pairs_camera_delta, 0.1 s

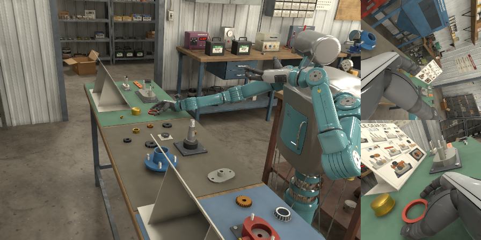R -151 -49 1705, -87 49 -11, -33 -41 85, 47, tips 17 4 124, 16 89 125, 6 44 75. L 309 -212 1132, -24 -55 80, 92 -38 2, 96, tips 15 12 123, 21 -106 124, 4 -106 125. Base. Camera 657, 6 -91 -40

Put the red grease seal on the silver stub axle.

R: position x=+0 y=+1 z=+0 rotation rx=+0.2 ry=+0.1 rz=+0.0 grip=-7 thumb thumb_x=-3 thumb_y=+5 thumb_z=+0 index index_x=-1 index_y=-6 index_z=+0 middle middle_x=+0 middle_y=+0 middle_z=-1 | L: position x=+0 y=+0 z=+0 | base forward=+0 left=+0 turn_left=+0.0
